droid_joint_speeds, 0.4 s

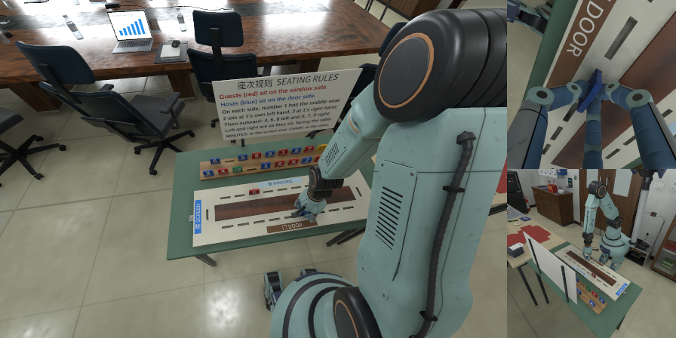R joints 3 27 139 -2 8 -6, 283 -18 24, -4 -1 -100, 100 9 -4, 3, tips 0 -12 146, 5 6 144, -6 6 144. Torso joints 278. Base. Camera 43 205 719, 55 -4 -83, -7 -100 0

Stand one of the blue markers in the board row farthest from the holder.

[0.00, 0.00, 0.00, 0.00, 0.01, 0.00, 0.91, 0.000, -0.054, 0.021, 0.047, 0.034, 0.026, -0.045, 0.031, 0.026, 0.000, 0.000, 0.000, 0.000]
